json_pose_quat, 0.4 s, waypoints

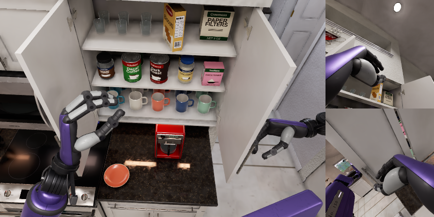R 557 -206 1576, -70 62 -35, 66 75 0, 24, tips 26 57 217, 37 107 219, 7 107 219, -22 108 213, -48 112 191. L 480 416 1905, 51 -83 24, -22 -39 -89, 24, tips 26 -57 218, 36 -107 219, 7 -107 219, -22 -108 213, -48 -112 191. Camera -24 257 2467, 68 0 -74, 3 -100 3
{"right": {"position": [0.557, -0.206, 1.576], "rotation": [0.535, -0.288, -0.768, -0.203], "gripper": 0.024, "thumb": [0.026, 0.057, 0.217], "index": [0.037, 0.107, 0.219], "middle": [0.007, 0.107, 0.219], "ring": [-0.022, 0.108, 0.213], "little": [-0.048, 0.112, 0.191]}, "left": {"position": [0.480, 0.416, 1.905], "rotation": [0.058, -0.281, 0.547, -0.786], "gripper": 0.024, "thumb": [0.026, -0.057, 0.218], "index": [0.036, -0.107, 0.219], "middle": [0.007, -0.107, 0.219], "ring": [-0.022, -0.108, 0.213], "little": [-0.048, -0.112, 0.191]}}

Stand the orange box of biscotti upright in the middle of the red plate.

{"right": {"rotation": [0.535, -0.286, -0.769, -0.202], "little": [-0.048, 0.111, 0.191]}, "left": {"position": [0.617, 0.343, 1.920], "rotation": [0.004, -0.377, 0.433, -0.819], "ring": [-0.022, -0.108, 0.212]}}
